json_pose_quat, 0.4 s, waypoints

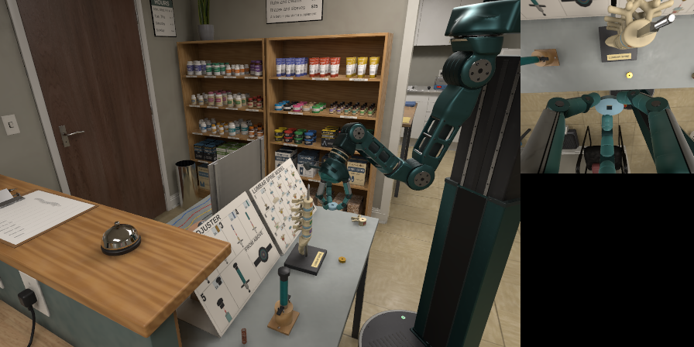R 455 -90 294, 1 0 -100, -98 -19 -1, 32, tips 0 -21 152, 22 13 152, -23 13 152. Base. Camera 966 709 780, -29 -88 -37, -95 32 -3
{"arm": {"position": [0.455, -0.090, 0.294], "rotation": [0.003, -0.772, 0.635, -0.004], "gripper": 0.032, "thumb": [0.000, -0.021, 0.152], "index": [0.022, 0.013, 0.152], "middle": [-0.023, 0.013, 0.152]}, "base": [0.000, 0.000, 0.000]}

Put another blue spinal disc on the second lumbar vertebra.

{"arm": {"position": [0.463, -0.155, 0.356], "rotation": [-0.002, -0.783, 0.622, -0.003], "gripper": 0.017, "thumb": [0.000, -0.014, 0.149], "index": [0.011, 0.008, 0.147], "middle": [-0.011, 0.008, 0.148]}}
